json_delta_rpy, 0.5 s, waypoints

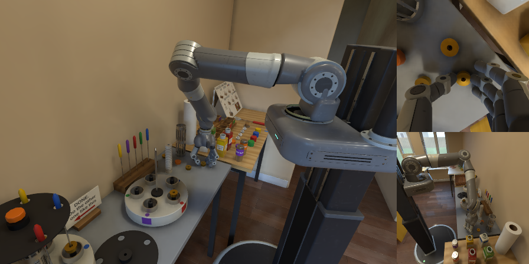R 369 -339 24, 0 0 -100, -95 -33 0, 25, tips 0 -24 176, 30 31 178, 0 24 178, -30 32 178. Base. Camera 369 643 677, 3 -90 -44, -100 -6 5

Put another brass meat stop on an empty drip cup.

{"arm": {"position": {"x": 10.1, "y": 18.5, "z": 26.3}, "grip": 0.07, "thumb": {"thumb_x": 0.0, "thumb_y": 6.6, "thumb_z": -2.8}, "index": {"index_x": 0.0, "index_y": -0.1, "index_z": 0.1}, "middle": {"middle_x": 0.0, "middle_y": -11.0, "middle_z": -3.0}, "ring": {"ring_x": 0.0, "ring_y": -0.6, "ring_z": 0.1}}, "base": {"forward": 0.3, "left": 0.0, "turn_left": 0.0}}
